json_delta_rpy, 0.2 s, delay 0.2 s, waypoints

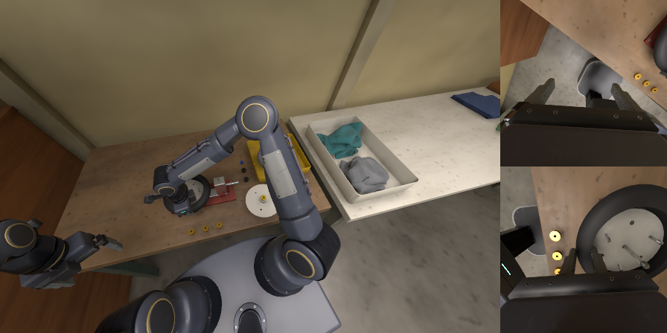R 369 96 875, 1 0 -100, 100 -2 1, 28. L 252 338 991, 0 0 -100, 36 -93 0, 110. Base. Camera 40 -27 1508, 55 -23 -80, -38 -92 0

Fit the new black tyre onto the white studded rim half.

{"right": {"position": {"x": 0.1, "y": 0.0, "z": -10.4}, "rotation": {"roll": 0.1, "pitch": 0.4, "yaw": 0.0}, "grip": 0.00}, "left": {"position": {"x": 0.2, "y": 0.2, "z": -0.1}}, "base": {"forward": -0.1, "left": -0.3, "turn_left": 0.0}}
